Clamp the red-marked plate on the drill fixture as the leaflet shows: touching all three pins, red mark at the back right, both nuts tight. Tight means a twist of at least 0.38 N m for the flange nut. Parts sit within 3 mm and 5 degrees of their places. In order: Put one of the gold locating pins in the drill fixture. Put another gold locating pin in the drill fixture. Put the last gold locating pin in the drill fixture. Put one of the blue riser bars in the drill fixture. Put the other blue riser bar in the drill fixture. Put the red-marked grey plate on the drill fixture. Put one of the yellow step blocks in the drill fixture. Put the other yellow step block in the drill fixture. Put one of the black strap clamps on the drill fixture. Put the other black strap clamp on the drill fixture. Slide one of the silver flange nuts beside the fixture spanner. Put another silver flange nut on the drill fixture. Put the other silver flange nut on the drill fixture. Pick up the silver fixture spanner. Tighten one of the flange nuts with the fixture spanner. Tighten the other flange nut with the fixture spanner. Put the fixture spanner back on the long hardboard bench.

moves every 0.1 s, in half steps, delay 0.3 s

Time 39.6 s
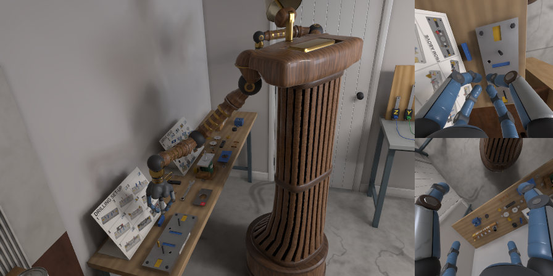C527 R580667803501600500401501516196t500390679i609500679m500609679r391500679e683599821 L418757568495600500597504525022t500521679i520500679m500479679r480500679e467708660

L494484602504494498500e477422617
L484500603502494499500e492432606
L475510601501494497500e515460589
L469514597501494497500e529482573
L466516596502494499500e534488566
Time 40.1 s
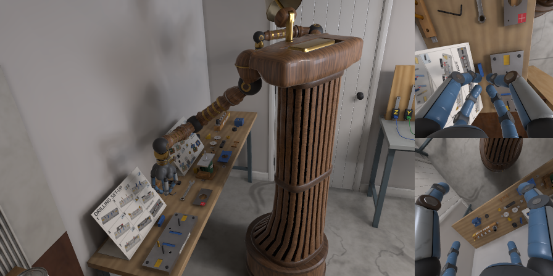C527 R580667804501600500401501516196t500390679i609500679m500609679r391500679e683599821 L418750595492600502595507531022t500521679i520500679m500479679r480500679e462692691

L466518596503494501500e534488561
L466518596503496501500e534488557
L466518596501496502500e533488555
L466518594502494504500e533488551
L466518594502494504500e532488544
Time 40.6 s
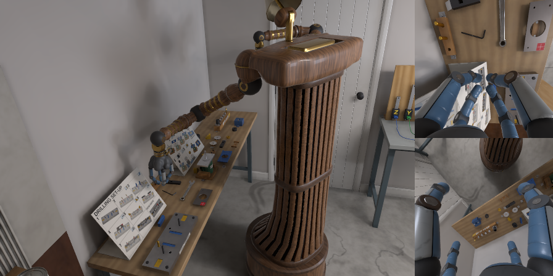C527 R580667803501600500401501516196t500390679i609500679m500609679r391500679e683599821 L410754620493600502593506536022t500521679i520500679m500479679r480500679e469688706

L462518592501494502500e533500533
L451522584503496501500
L441524569503498501500
L434522543501498502500
L439518516
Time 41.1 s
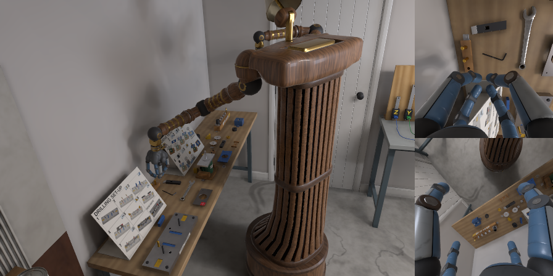C527 R581667804500600500401500516196t500390679i609500679m500609679r391500679e683599821 L398760649491600503591507542022t500521679i520500679m500479679r480500679e478686720

L464508501
L489502497
hold
L504496498
hold
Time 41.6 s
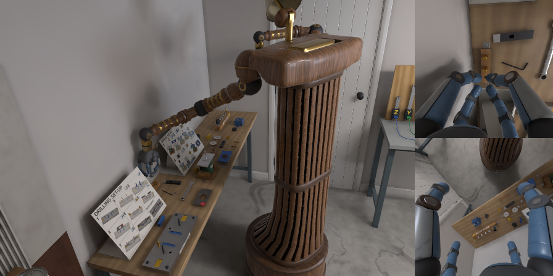C527 R580667803500600500401500516196t500390679i609500679m500609679r391500679e683599821 L384765658492600503590506543022t500521679i520500679m500479679r480500679e474685716

hold
L501500497
L500500496
hold
hold
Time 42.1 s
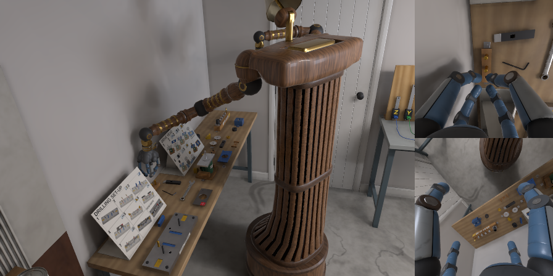C527 R581667804500600500401500516196t500390679i609500679m500609679r391500679e683599821 L384765658490599503590507543022t500521679i520500679m500479679r480500679e474685716

hold
L502520499499500498500
L499544498498500496500e496512484
L499562498499500494500e493516479
L499568498499500494500e494520476
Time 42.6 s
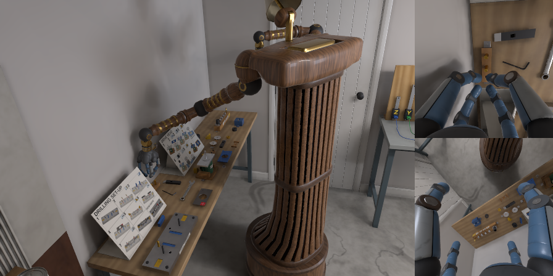C527 R581667803500600500401500516196t500390679i609500679m500609679r391500679e683599821 L384766657491600503590507543022t500521679i520500679m500479679r480500679e474686715

L501558497e499520480
L502542499
L504530498
L504522498
L502510499
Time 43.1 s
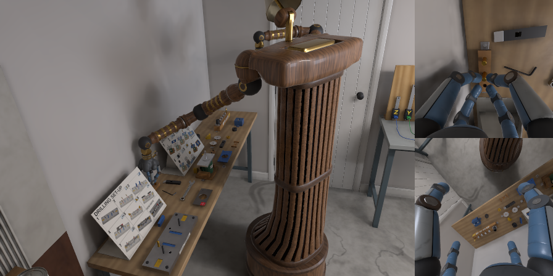C527 R580667803500600500401500516196t500390679i609500679m500609679r391500679e683599821 L383782657496600502590503543022t500521679i520500679m500479679r480500679e473691710

L502502499
hold
hold
Lt500494499i495500500m500505500r504500500
hold
Lt500494500i495500500m500505500r505500500
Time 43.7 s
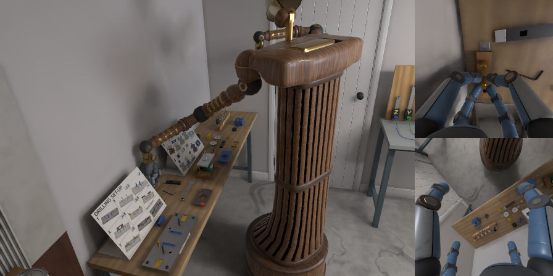C527 R580667803500600500401500516196t500390679i609500679m500609679r391500679e683599821 L383786657495600502590504543022t500521679i520500679m500479679r480500679e473692709

Lt500496500i494500500m500505500r505500500
Lt500496500i495500500m500505500r505500500
Lt500500499i497500500m500501500r505500500
Lt500497498i495500497m500505497r504500498
Lt500492495i487500492m500513492r511500493
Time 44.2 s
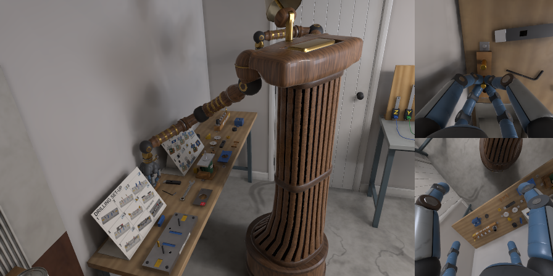C527 R580667803500600500401500516196t500390679i609500679m500609679r391500679e683599821 L383786657495600502590504543010t500514679i515500680m500485679r485500679e473692709

Lt500487493i480500487m500519488r518500488
Lt500490495i484500491m500515491r514500491
hold
hold
L502484499
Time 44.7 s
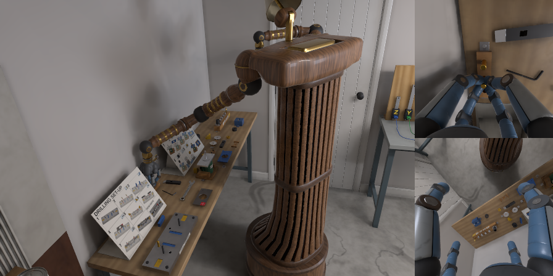C527 R580667803501600500401501516196t500390679i609500679m500609679r391500679e683599821 L383787657495600502590504543006t500512678i513500679m500486678r487500678e473692709

L502470499
L502452499
L507438496e497476520
L529430496t500490494i484500490m501515491r515500491e510476533
L555434489t500489494i482500489m501517490r517500490e526488538
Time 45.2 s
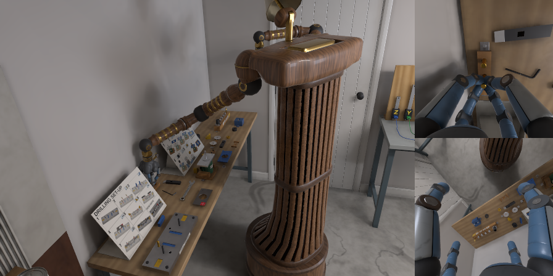C527 R580667803501600500401501516196t500390679i609500679m500609679r391500679e683599821 L384781657495600502590504543007t500513678i513500679m500486679r487500678e473690711

L570454466499498498500t500487492i480500487m501519488r519500488e527502526
L576478443499496498500i479500487m501520488r520500488e521512510
L569494424501494497500e507518492
L559502413501492497500e495520478
L556506408499492498500e490520472
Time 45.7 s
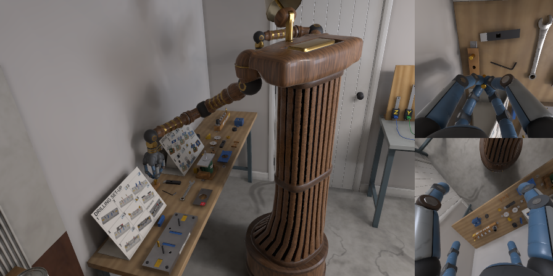C527 R581667804501600500401501516196t500390679i609500679m500609679r391500679e683599821 L396767652494600502590505544006t500512678i513500679m500486678r487500678e478688718

L554502409499492498500t500491495i485500491m501514492r514499492e486518469
L552502410499492498500e484518465
L552502410500492500500e483518459
L552502410500492500500e481518456
L549502407499492498500e480518452
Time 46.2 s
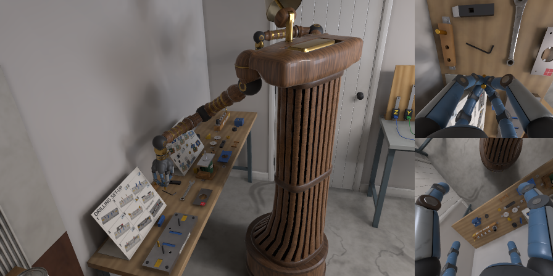C527 R580667803500600500401500516196t500390679i609500679m500609679r391500679e683599821 L414767626495600501586504551006t500512678i513500679m500486679r487500678e476694710

L538502404499492498500e472516442
L527502400500492500500e469510435
L515504398500492500500e464506426
L503504397498492501500e461502421
L495502399498492501500i484500491m501515492r515500491e462498418
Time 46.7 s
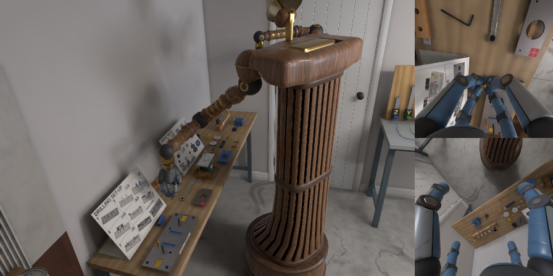C527 R581667803500600500401500516196t500390679i609500679m500609679r391500679e683599821 L425768600495600501582503557006t500512678i513500679m500486679r487500678e469698694

L491502399498492501500t500489494i482500489m501517490r517500489e465494415
L489510400498494501500t500488493i480500487m501519488r519500488e469494415
L491522408498494501500t500487492i479500486m500521487r520500487e478496419
L496540439i479500487e495506446
L497550472497498504500
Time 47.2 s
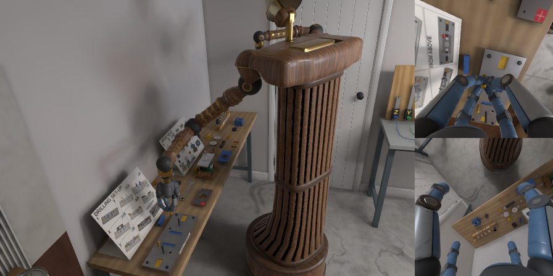C527 R580667803500600500401500516196t500390679i609500679m500609679r391500679e683599821 L424770572496600501578502563006t500512678i513500679m500486679r487500678e458697669

L500534496
hold
L501496502t500490494i482500489m501517490r517499490
L502498499t500492495i485500491m501514492r514499491
hold
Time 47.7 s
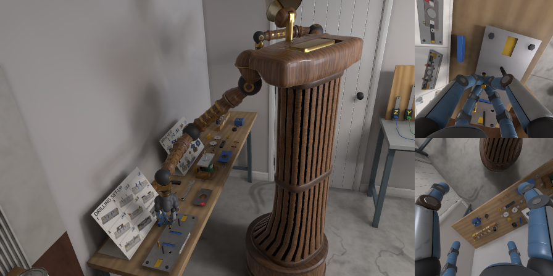C527 R580667803501600500401500516196t500390679i609500679m500609679r391500679e683599821 L423779563495600501577503564006t500512678i513500679m500486678r487500678e458699660

hold
hold
L502500499502500499500
L499500498504500500500
L499500498
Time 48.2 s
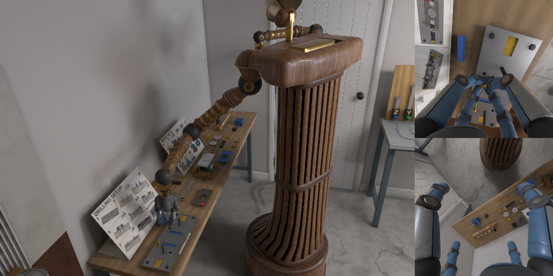C527 R580667803501600500401501516196t500390679i609500679m500609679r391500679e683599821 L423779563495600500576504564007t500512678i513500679m500486678r487500678e459699661

L501502497503500501500
L501506497
L502508499
L503508501
L502508499
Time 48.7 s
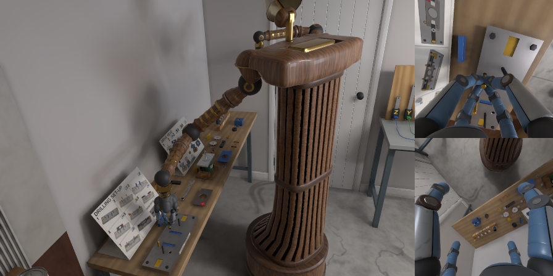C527 R580667803501600500401501516196t500390679i609500679m500609679r391500679e683599821 L422781563495600503576502564007t500512678i513500679m500486678r487500678e458699658

L502508499
L504508498
L504508498
L502510499
L502510499
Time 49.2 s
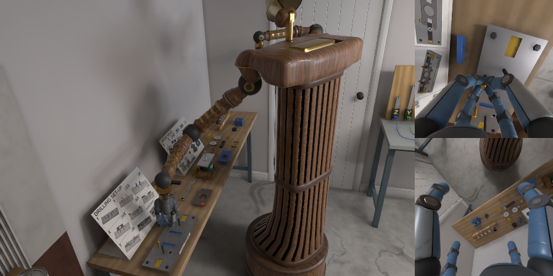C527 R580667803501600500401501516196t500390679i609500679m500609679r391500679e683599821 L422783563495600503576502564007t500512678i513500679m500486679r487500678e459700658

L504508498
hold
Lt500490495i483500490m501516491r516500491
Lt500489494i481500488m500518489r518500489
Lt500487493i479500487m500520488r520500488
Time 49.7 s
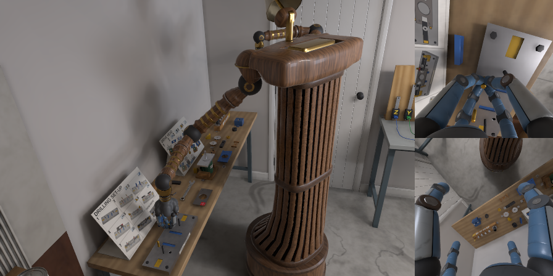C527 R580667803500600500401500516196t500390679i609500679m500609679r391500679e683599821 L422786563495600503576502564007t500512678i513500679m500486678r487500678e460701657

L502498499
hold
Lm501520488r520499488
hold
L502498499
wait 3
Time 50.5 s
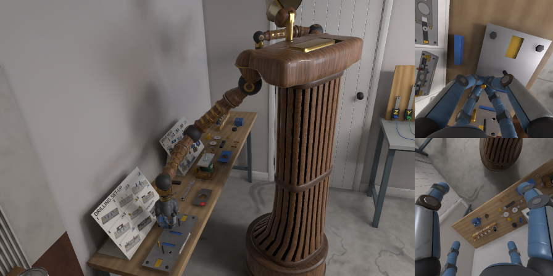C527 R580667803501600500401501516196t500390679i609500679m500609679r391500679e683599821 L422786563495600503576502564006t500512678i513500679m500486678r487500678e460701657

Lt500488493i480500487m500519488r519499488
L502500499t500494497i490500495m500509495r509500495
L501502497t500501500i500500501m501500500r500500501
Li501500500m500499500r499500500
Lt500501500i501500500m500498500r498500500
Lt500502500i502500499m500498500r498500499
Lt500503499i503500499m500497499r497500499
Lt500505500i506499499m500496500r495500500
Lt500505500i505499500
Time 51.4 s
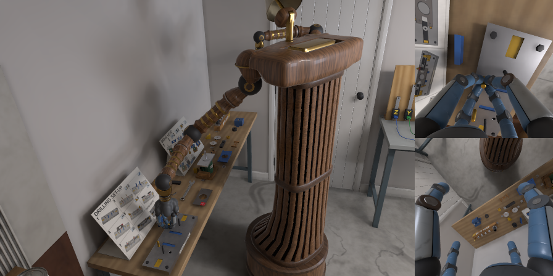C527 R580667803500600500401500516196t500390679i609500679m500609679r391500679e683599821 L422786563495600503576502564010t500514679i515501680m500485679r485501679e460701657

hold
Lt500501500i501500500
hold
hold
L503498501
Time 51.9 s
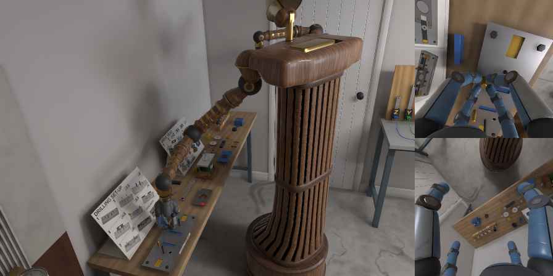C527 R580667803501600500401501516196t500390679i609500679m500609679r391500679e683599821 L422786563495600503576502564020t500520679i520500678m500480679r480501679e460701657

hold
L504496500
hold
L503498501
L503500501502500499500
L503482501m500499500r499499500
L503450501
L505434522
